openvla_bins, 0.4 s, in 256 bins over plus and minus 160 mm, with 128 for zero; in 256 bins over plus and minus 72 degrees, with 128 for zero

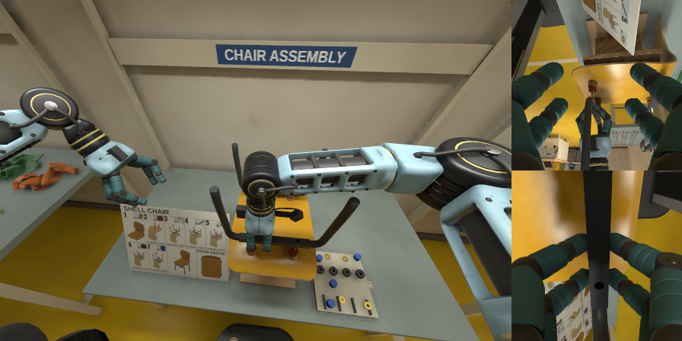R 11 176 448, 0 76 65, -11 65 -75, 11, tips 19 -12 130, 19 15 131, -19 15 131, -19 -12 131. L -274 49 431, 44 72 54, 24 -67 70, 56, tips 18 36 131, 19 -36 131, -19 -36 131, -19 36 131. Base. Camera 1504, 0 -72 -70

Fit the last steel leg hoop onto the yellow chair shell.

128 131 131 128 128 128 0 128 128 128 128 128 128 128 128 128 128 128 128 128 128 128 128 128 128 128 128 128 128 128 128 128 128 128 128 128 128 128 128 128 128
